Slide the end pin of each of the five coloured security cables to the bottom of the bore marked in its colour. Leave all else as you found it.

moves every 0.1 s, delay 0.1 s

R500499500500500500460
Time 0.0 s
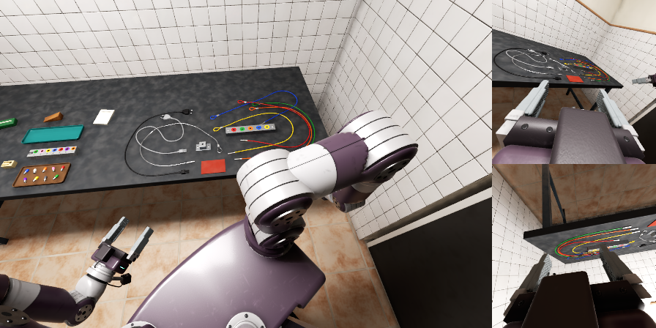C557 R569669346491573568401500488094e554562298 L421662300538506592591481463094e389591249

R499499501500498500460
R497500504500496499464
R495500508499491498500 L500499499
R493500513498486497500
R491499516498483497500
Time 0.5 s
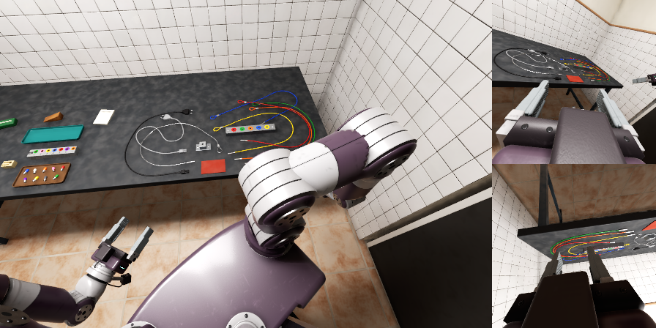C557 R567669349485574565403502475049e554562301 L421662300538506592591481463094e389591249

R490499518498482497500
R490500518499481497500
R490500518499481497500
R490499517498482496500
R491499517498482495500
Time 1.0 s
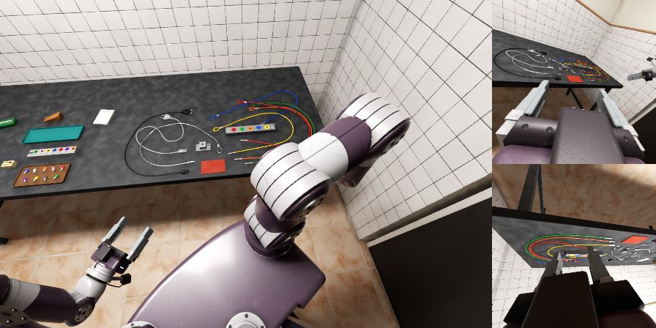C557 R562669358470577556415506447049e556563309 L421662300538506592591481463094e389591249

R491500518498482494500
R491500518499482494500
R491499518499482494500
R491499518499482494500
R491500518498482493500
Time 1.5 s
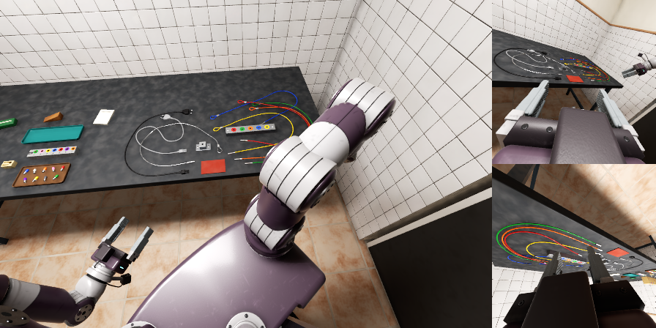C557 R557670368463583541439511422049e554563318 L421662300538506592591481463094e389591249

R491500518499483492500
R492499519499483492500
R492499519499483492500
R492499519499483491500
R492500519500483491500
